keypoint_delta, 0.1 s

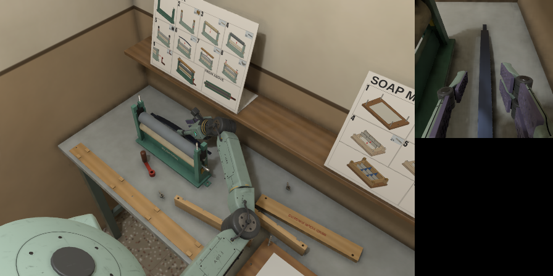R -106 1045 978, -60 59 54, 67 0 75, 47. Base. Camera 1911, -1 75 66, 100 2 0

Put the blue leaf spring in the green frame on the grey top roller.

R502505500522523494509522480
